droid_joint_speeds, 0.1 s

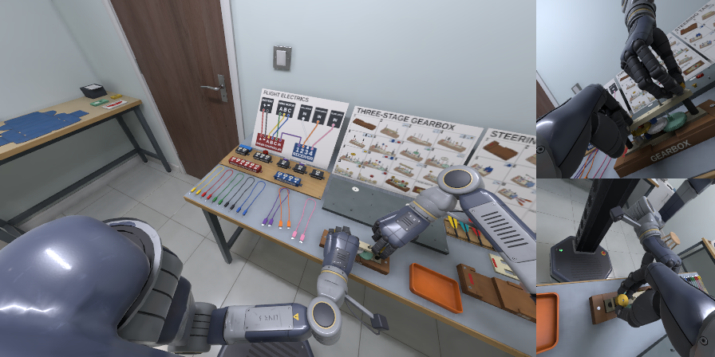R joints 38 73 -75 75 106 -107 -99, 438 -168 81, 1 0 -100, -76 65 -1, 17, tips 15 30 124, 24 62 126, 7 63 125, -10 40 62, -21 39 56. L joints -66 3 2 100 -81 -64 75, 435 -66 72, 77 -2 -63, -63 1 -77, 0, tips 21 -44 80, 18 -47 124, 6 -43 74, -10 -40 66, -22 -38 60. Torso joints 509. Base. Camera 105 34 573, 64 31 -70, 43 -90 0

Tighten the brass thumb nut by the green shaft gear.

[0.00, 0.00, 0.00, 0.00, 0.00, 0.00, 0.00, 0.98, 0.000, 0.000, 0.000, 0.000, 0.000, 0.000, 0.000, 0.000, 0.000, 0.001, -0.001, -0.019, -0.005, -0.005, -0.010, 0.00, 0.00, 0.00, 0.00, 0.00, 0.00, 0.00, 1.00, 0.000, 0.000, 0.000, 0.000, 0.000, 0.000, 0.000, 0.000, 0.000, 0.000, 0.000, 0.000, 0.000, 0.000, 0.000, 0.000, 0.000, 0.000, 0.00]
